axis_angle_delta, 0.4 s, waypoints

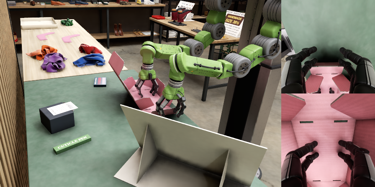R 525 -183 18, 0 1 -100, -99 14 0, 54, tips 18 -35 146, 18 35 146, -18 36 147, -18 -35 147. L 580 127 62, 3 -10 -99, 99 -15 4, 60, tips 18 38 146, 18 -38 146, -18 -39 147, -18 38 147. Base. Camera 1178 936 637, -43 -79 -43, -88 46 4

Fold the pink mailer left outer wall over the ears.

right position: -0.3 0.0 -1.5; rotation: 0.86 -0.34 -0.38 0.6; gripper: 5.5; index: 0.0 0.0 0.2; middle: 0.0 0.0 0.0; ring: 0.0 -0.4 0.2
left position: -0.6 -4.6 4.8; rotation: 0.94 -0.21 0.28 0.2; gripper: 5.9; thumb: 0.0 0.0 0.0; index: 0.0 0.1 0.0; middle: 0.0 0.1 -0.1
base: 0.0 0.0 0.0
